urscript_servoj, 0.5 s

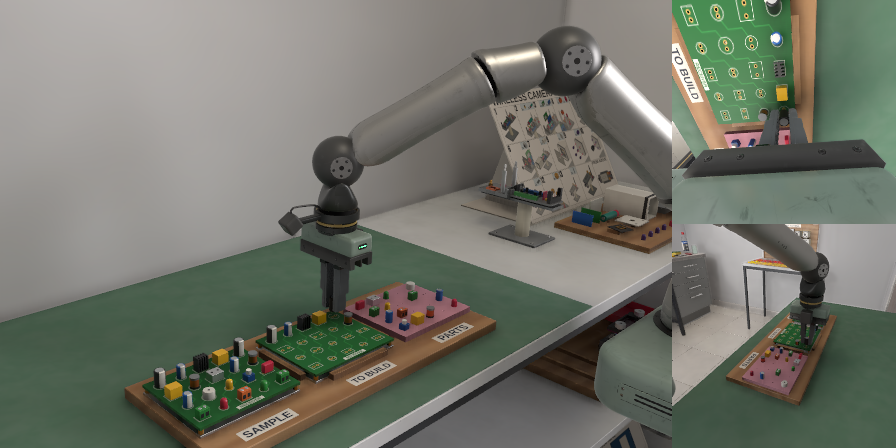R joints -42 42 10 79 -8 59 -37, 447 454 911, 0 1 -100, 100 0 0, 13. Torso joints 477. Camera -306 1200 1397, 67 -67 -32, -70 -72 3
servoj([-0.7246, 0.7345, 0.1818, 1.3819, -0.1352, 1.0351, -0.6429])
rq_move(224)
set_torso([0.477])

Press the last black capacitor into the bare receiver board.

servoj([-0.7240, 0.7376, 0.1813, 1.3908, -0.1364, 1.0237, -0.6420])
rq_move(255)
